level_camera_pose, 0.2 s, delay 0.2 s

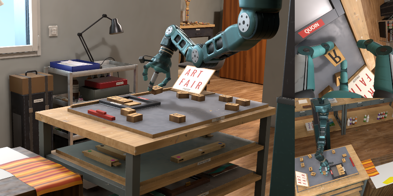R 33 403 2114, -29 86 41, 27 -34 90, 59, tips 0 -35 152, 37 21 152, -31 18 153. Base. Camera 1347, 1 22 98, 100 -3 0
R508601778471586541527466590059t500500500i500500500m500500500 B500500500

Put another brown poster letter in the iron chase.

R502598779460579547504451587044t500507498m510494497
